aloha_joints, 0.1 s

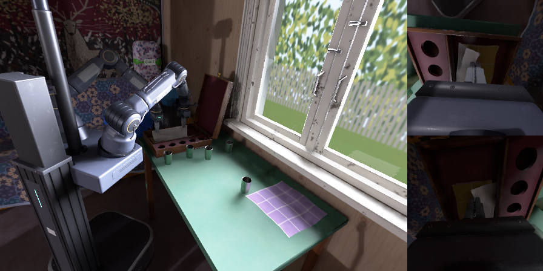R joints 6 60 7 67 -31 57 -125, 605 -215 94, 0 0 -100, -63 -78 0, 2. L joints -30 66 7 80 -31 50 18, 459 -97 94, 0 0 -100, 63 78 0, 2. Torso joints 547. Base. Camera -554 -781 669, 84 30 -45, 37 -93 6
[-0.524, 1.154, 0.121, 1.402, -0.535, 0.870, 0.308, 0.02, 0.096, 1.045, 0.118, 1.162, -0.546, 0.999, -2.185, 0.02, 0.547, 0.000, 0.000, 0.000]

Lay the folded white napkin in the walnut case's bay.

[-0.503, 1.171, 0.112, 1.395, -0.542, 0.852, 0.292, 0.00, 0.086, 1.087, 0.117, 1.121, -0.548, 0.998, -2.179, 0.00, 0.547, 0.000, 0.000, 0.000]
